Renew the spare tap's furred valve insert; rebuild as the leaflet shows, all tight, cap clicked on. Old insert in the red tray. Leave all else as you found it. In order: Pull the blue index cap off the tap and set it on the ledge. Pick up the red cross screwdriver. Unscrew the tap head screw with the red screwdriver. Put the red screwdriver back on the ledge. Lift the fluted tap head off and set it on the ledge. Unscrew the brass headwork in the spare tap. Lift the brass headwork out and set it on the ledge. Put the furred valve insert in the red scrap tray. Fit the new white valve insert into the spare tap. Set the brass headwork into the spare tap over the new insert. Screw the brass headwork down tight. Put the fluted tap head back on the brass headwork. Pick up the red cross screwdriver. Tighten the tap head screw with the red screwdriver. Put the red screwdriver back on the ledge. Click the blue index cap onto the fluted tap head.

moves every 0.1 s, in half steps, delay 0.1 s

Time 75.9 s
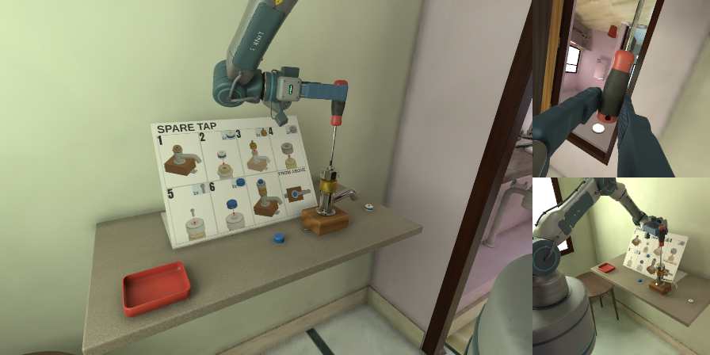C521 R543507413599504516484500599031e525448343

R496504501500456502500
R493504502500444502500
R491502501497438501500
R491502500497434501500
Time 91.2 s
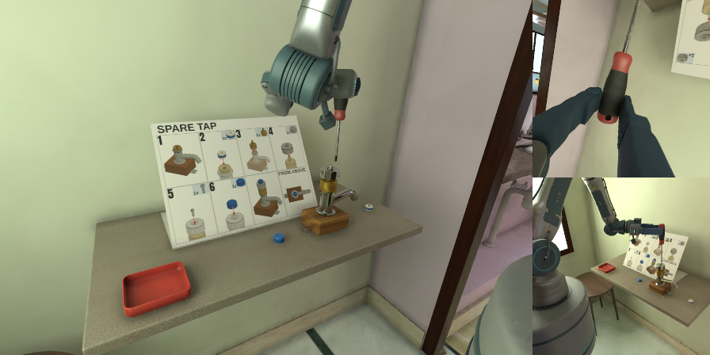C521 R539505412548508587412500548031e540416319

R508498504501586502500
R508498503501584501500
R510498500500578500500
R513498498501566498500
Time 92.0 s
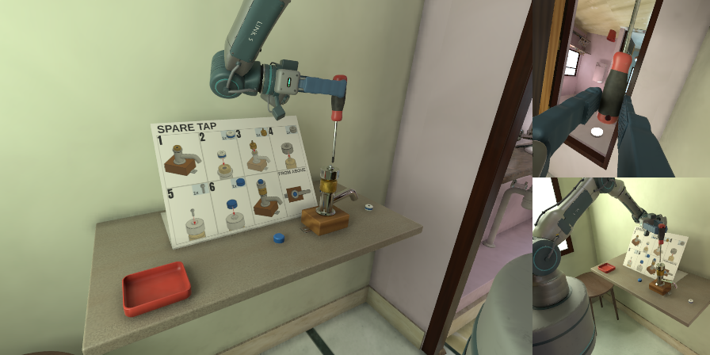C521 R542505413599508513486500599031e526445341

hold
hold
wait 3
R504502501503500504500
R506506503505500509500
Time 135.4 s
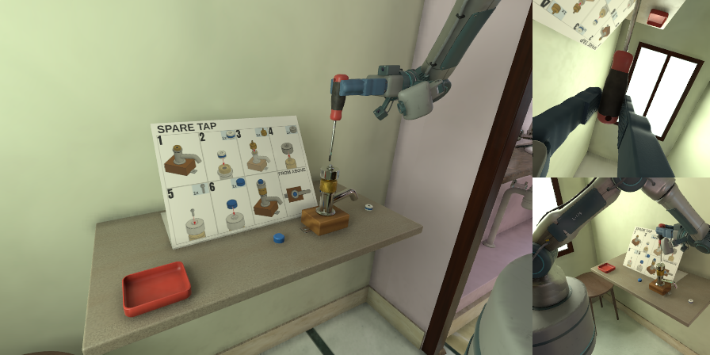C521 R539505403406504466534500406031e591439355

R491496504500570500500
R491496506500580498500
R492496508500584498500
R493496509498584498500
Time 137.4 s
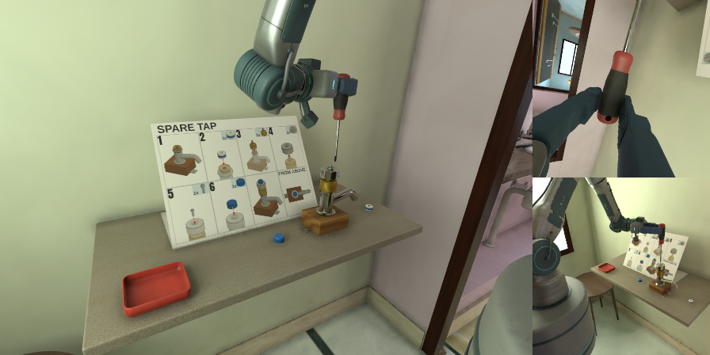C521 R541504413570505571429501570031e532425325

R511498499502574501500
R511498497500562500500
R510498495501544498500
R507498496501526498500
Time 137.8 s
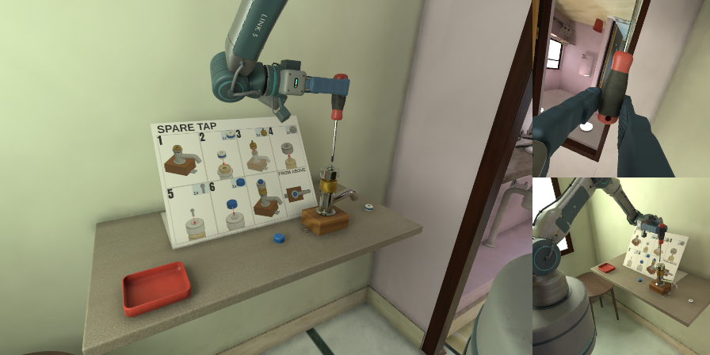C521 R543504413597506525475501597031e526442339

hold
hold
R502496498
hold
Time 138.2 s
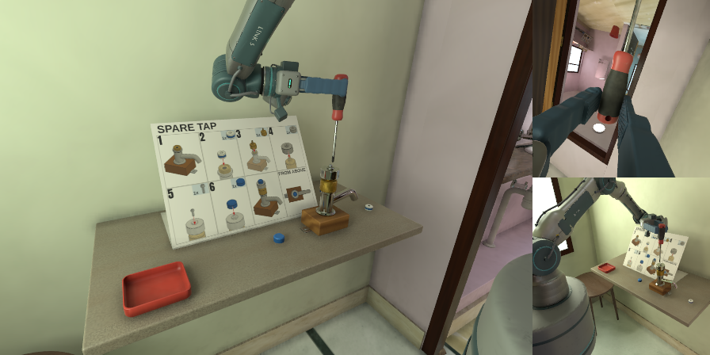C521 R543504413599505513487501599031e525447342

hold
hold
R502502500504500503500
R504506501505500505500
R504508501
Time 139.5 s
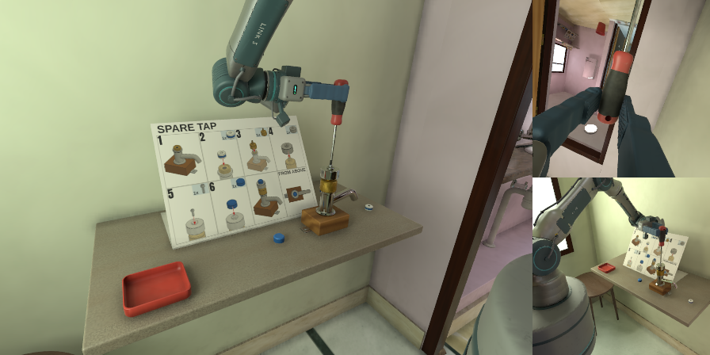C521 R543507414595506530470498595031e525443339

R492500499499430502500
R490500498497428501500
R489500495497428501500
R491498492497426500500
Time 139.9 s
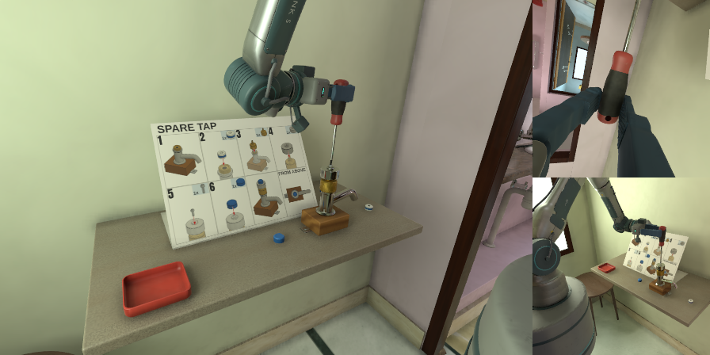C521 R540507414568505573427497569031e530428328

R492498491497428500500
R496498491497434499500
R495498491497442499500
R497500493497458499500
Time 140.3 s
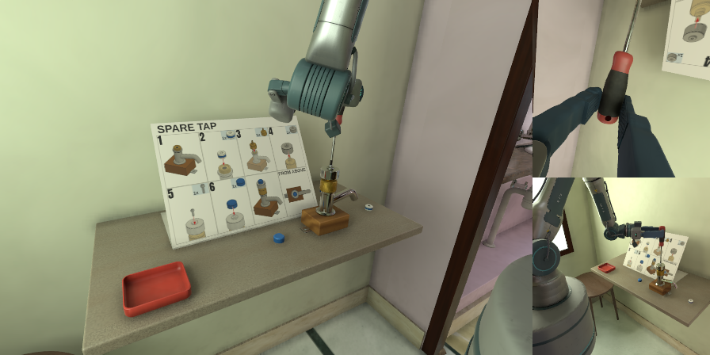C521 R538507412525506597403497525031e541417321

R498500494498474499500
R499500496497488496500
hold
hold
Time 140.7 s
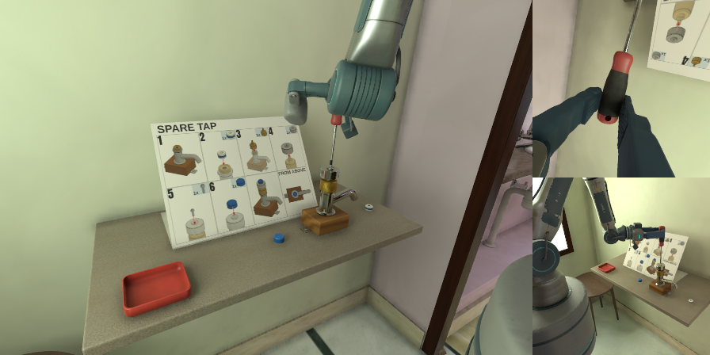C521 R537507411507506600400497507031e548414322

hold
R504488500
R502478498498500498500
R489466493497494494500
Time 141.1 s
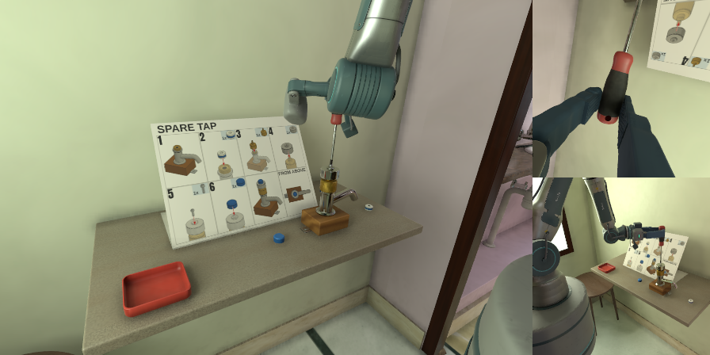C521 R537507411507506600400498508031e548414321

R468464487494488487500
R434476477490476477500
R402492464486466468500
R387508453484458462500
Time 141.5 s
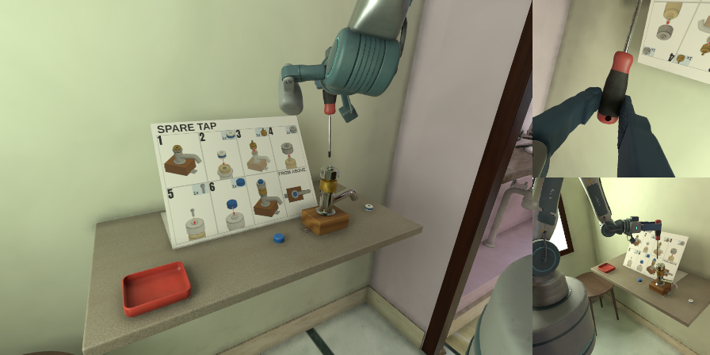C521 R528502408497512599401510495031e551409313

R382518446486456461500
R387526440486454461500
R389532437489454460500
R394536431491454460500
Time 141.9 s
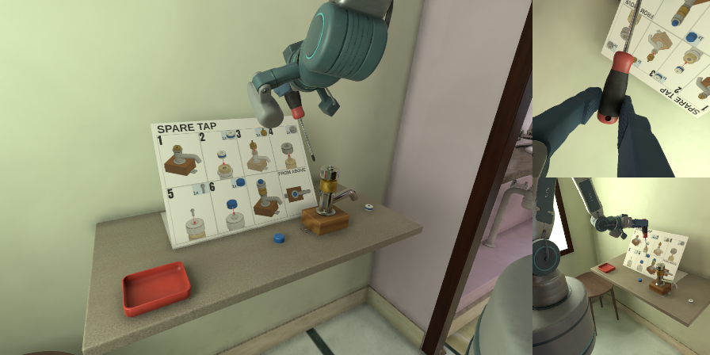C521 R504506397473526593413535465031e550406305

R397542427492454460500
R404546421493454459500
R409552418496452460500
R416556415497450459500
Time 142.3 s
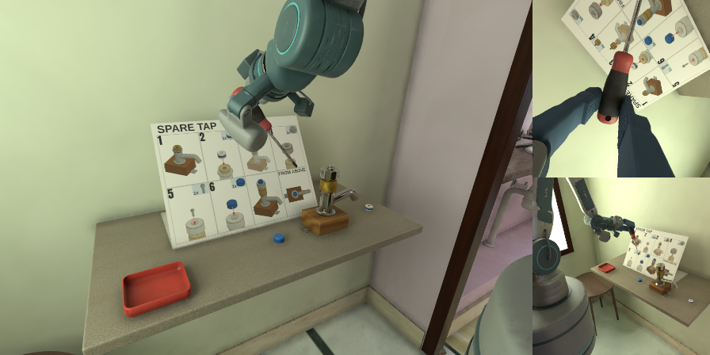C521 R483516381455541580442555439031e546406301

R422560412496450458500
R430562410498448457500
R435566406498446458500
R441570405500444456500
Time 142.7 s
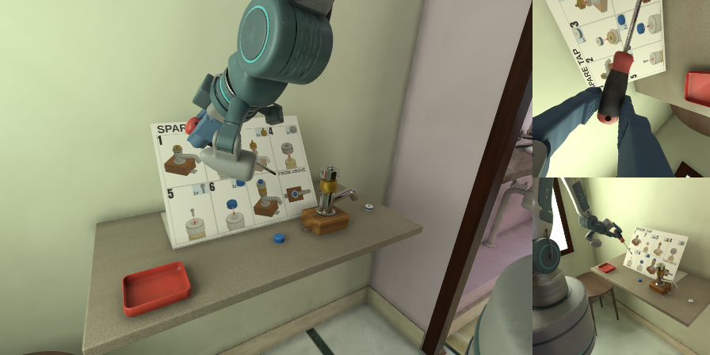C521 R467529363445557561486565426031e539408300

R442572406500444456500
R439574411497442455500
R433572419495444456500
R422570434492446458500
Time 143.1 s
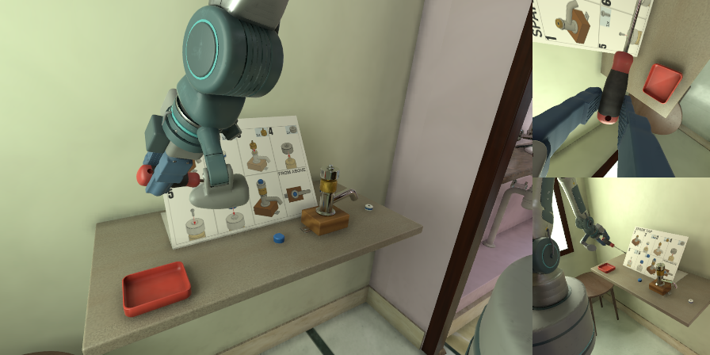C521 R454544345446575538536561430031e530412299

R411568450489450460500
R403566473488452461500
R403562492490452463500
R418562505494446465500
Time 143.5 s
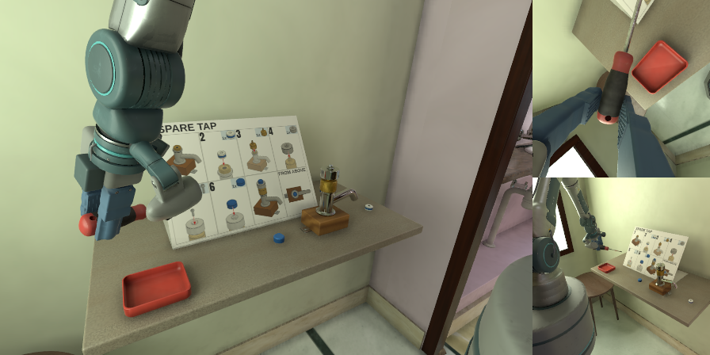C521 R436559337462591515574540446031e515423302

R447564521497440467500
R477562540502434467500
R498556555504430469500
R509552573507432470500
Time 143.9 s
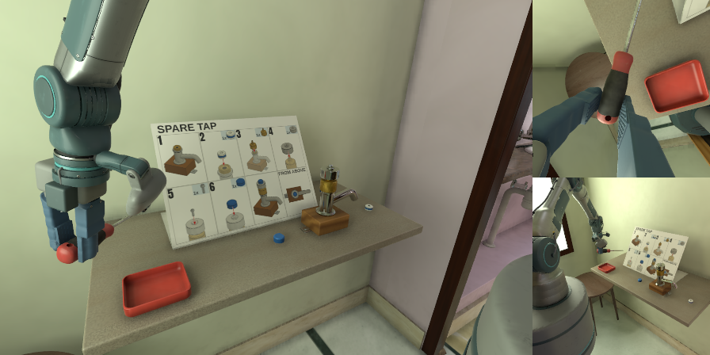C521 R426573342484599502598516485031e501443309

R511550585508434472500
R514546586508442476500
R515544577505452479500
R514540547504470487500
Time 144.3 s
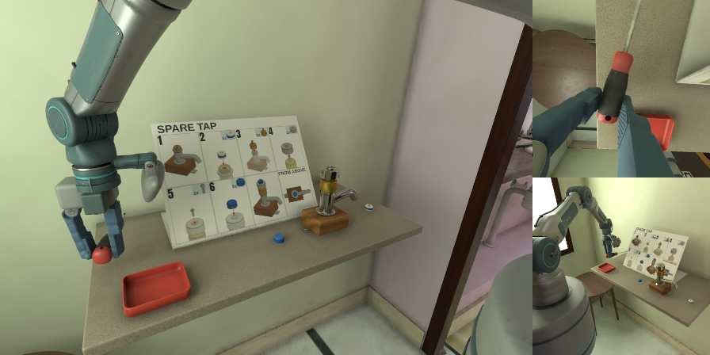C521 R428583360503600502595496530031e495463318

R509540521502486494500
R505530504
R503520499
R503510499
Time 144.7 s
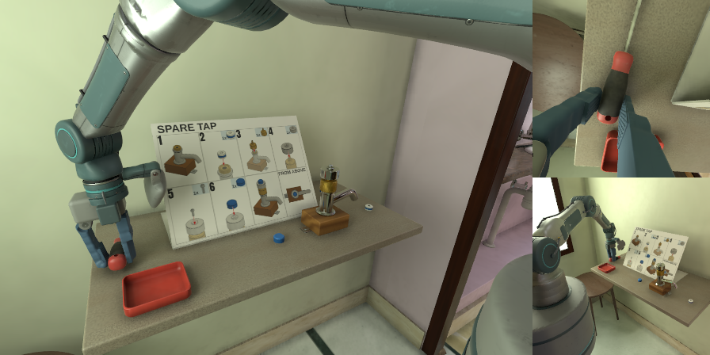C521 R429591364508600503591492540031e493474322

R503502499502500501500
hold
hold
R503498499500500500512
hold
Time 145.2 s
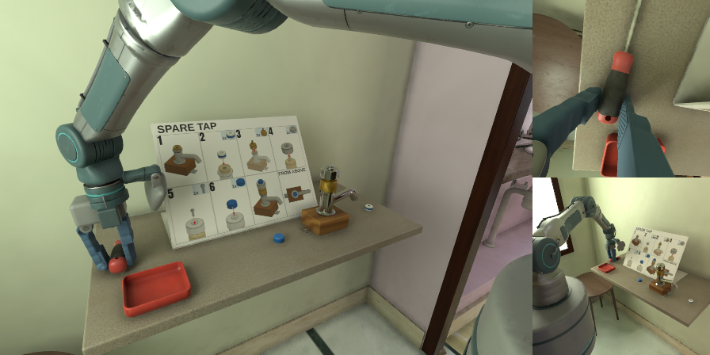C521 R429592364507600504591492540031e493475322

hold
hold
hold
hold
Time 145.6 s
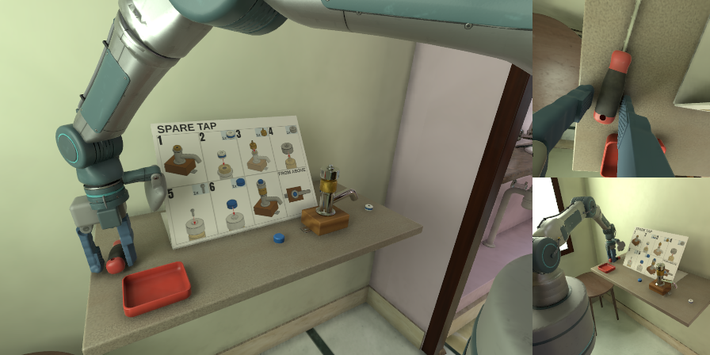C521 R429592364507600504591491540043e493476322

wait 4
R506482501
R508466502500502500514
R512444503500504500500
R520430505500510500500
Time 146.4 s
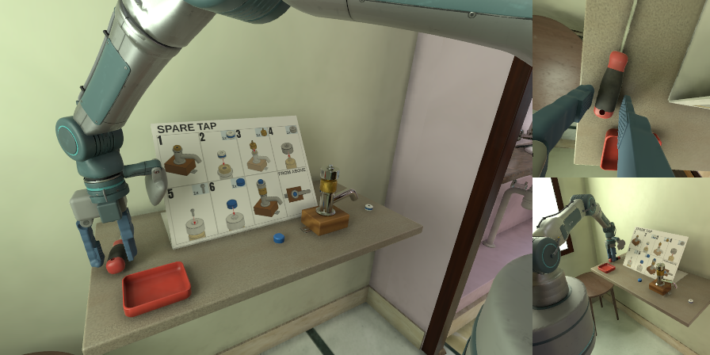C521 R430588365507600504592491539043e493473322

R546420515499526502500
R576424525499544502500
R601430533499556502500
R609438535498562501500
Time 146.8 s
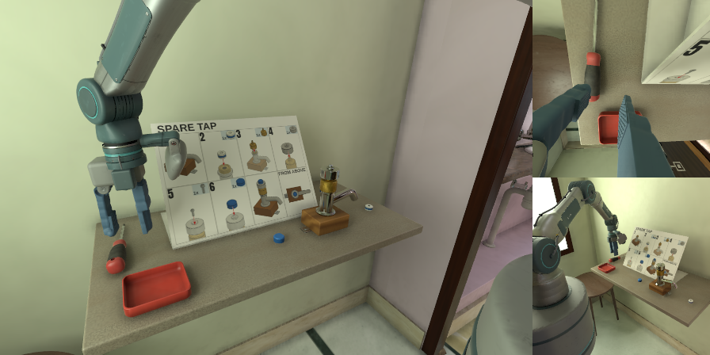C521 R441573368507600503598493517056e500457323

R612442536498564500500
R613448538500566500500
R616450539500566500500
R616452539500566500500
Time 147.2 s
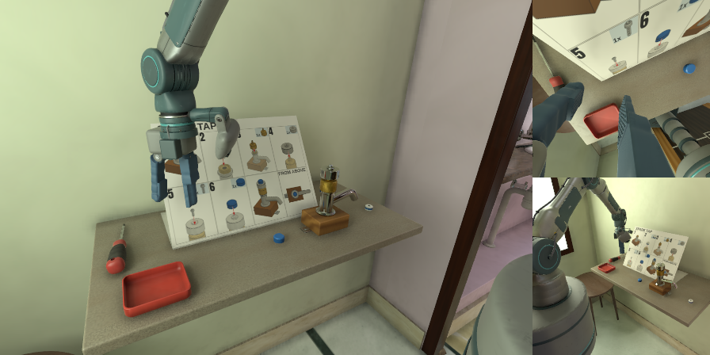C521 R463562376505600500596495471057e514441327

R617456539500568500500
R617458540501568502500
R619460540501568502500
R619462541500568500500
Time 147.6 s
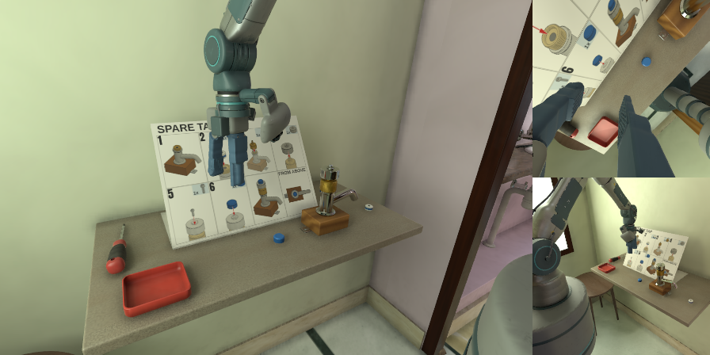C521 R487554384502600498571497430057e530429329

R619466542500568500500
R620468541501568498500
R621470540503568499500
R620476540503568499500
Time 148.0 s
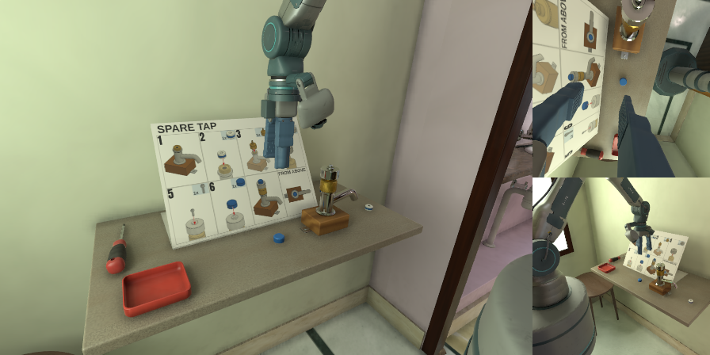C521 R512547393500600498529498404057e545422331

R618484539502568499500
R608494539502562498500
R582510527502546498500
R550522516502528498500
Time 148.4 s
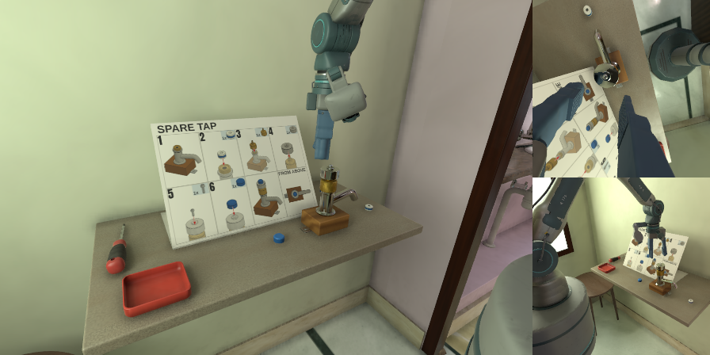C521 R535545401499600500483500401057e557418332

R522516506502514498500
R506504501
hold
hold
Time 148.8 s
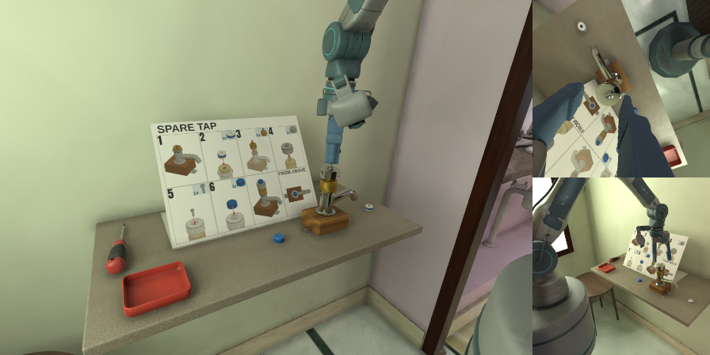C521 R540548402500600500474500403057e560420335

hold
hold
R497498497
R495498497
hold
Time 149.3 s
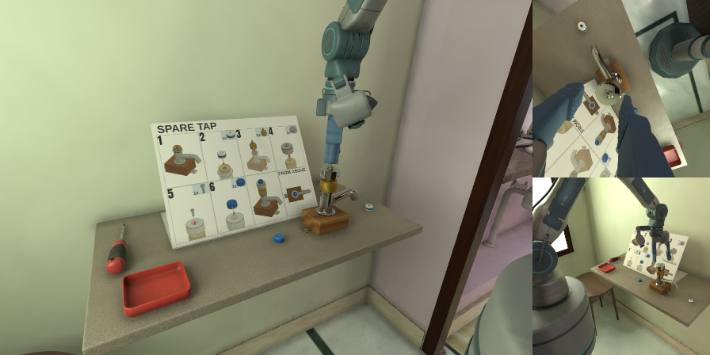C521 R539548402500600501474501403057e560420335

R499498498
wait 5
R501506498
R501518498
R501530498
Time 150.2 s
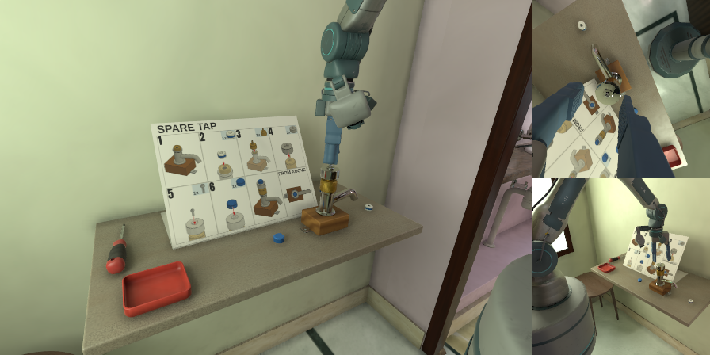C521 R539548402500600501474501403057e559420335

R499536498
R499534498
R501528498
R502516501
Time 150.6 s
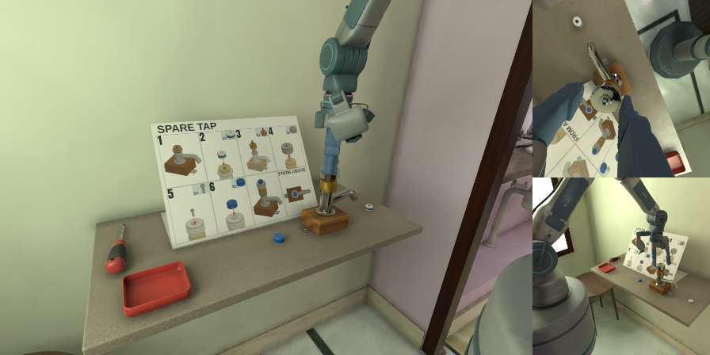C521 R539556402500600500474500403057e558423339

R501506502
R501500502
hold
hold
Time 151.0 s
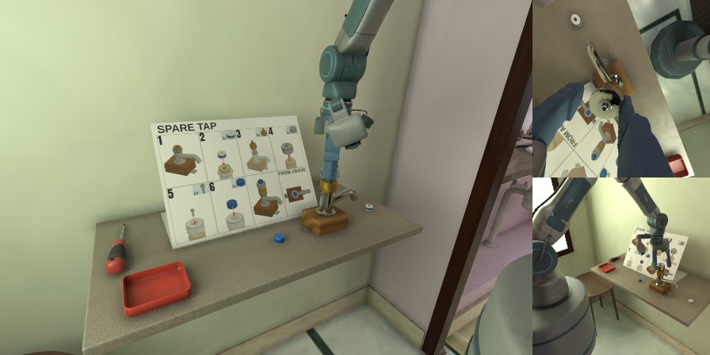C521 R539558403500600500474500403057e558425340

R499498496500500500460
R499498496500500500460
R499498498500500500460
R499498498500500500460
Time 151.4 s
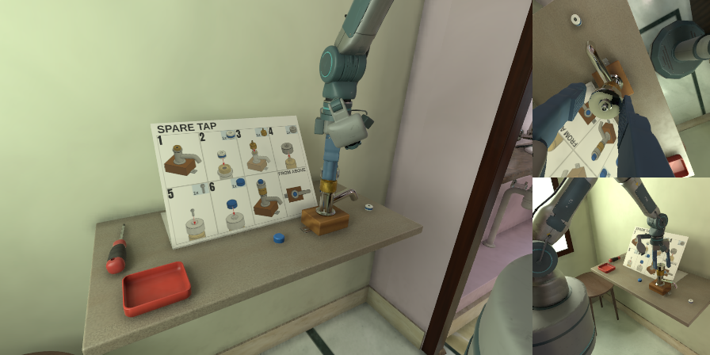C521 R539558403500600500474500403045e558425340

R499496498500500500490
R501496498500500500490
R501496498500500500490
hold
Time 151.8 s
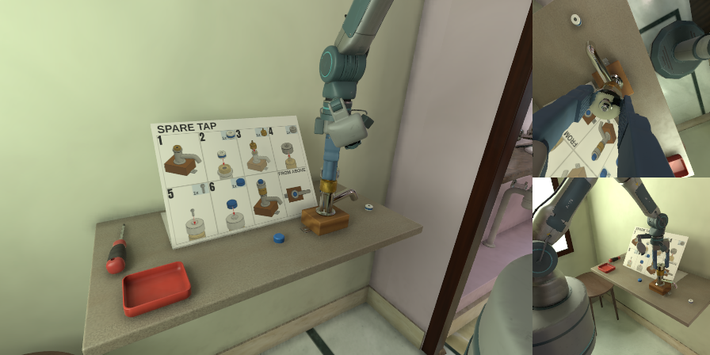C521 R539558403500600500474500403043e558425341

hold
hold
hold
R499498498
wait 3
R499486496
R499472498500502500500
R504454501500514500500
